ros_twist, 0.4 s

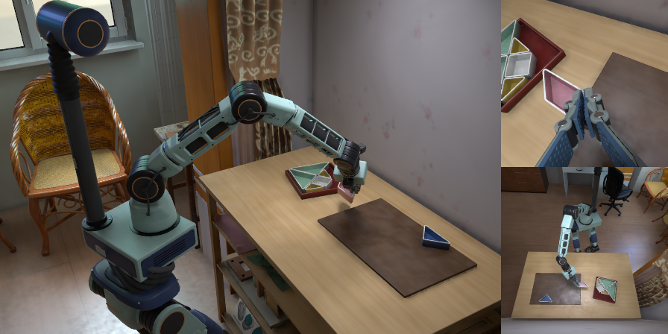R 632 -319 110, 60 23 -77, 35 -94 0, 2. Base. Camera -702 -1068 1009, 65 60 -47, 66 -75 -5

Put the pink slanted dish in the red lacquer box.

twist: {linear: {x: 0.161, y: 0.165, z: -0.003}, angular: {x: 0.00, y: 0.00, z: -0.17}}
gripper: {position: 0.000}
cmd_vel: {linear: {x: 0.000, y: 0.000}, angular: {z: 0.000}}
